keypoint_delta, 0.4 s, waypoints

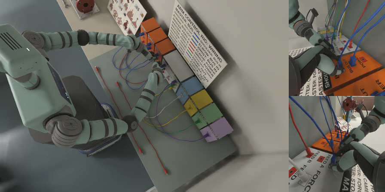R 121 1099 575, 64 66 39, -51 -2 86, 16, tips 13 19 104, 13 59 105, 6 37 60. L 75 1099 651, 65 66 37, -50 2 87, 16, tips 12 -19 104, 13 -59 106, 6 -37 59. Base. Camera 2058, 1 95 32, 100 -1 0

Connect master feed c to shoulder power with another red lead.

R399467431498499504503500496t500501500i500500500m499500502 L391468450502499497498499505t500500500i500500500m500501503 B500500500
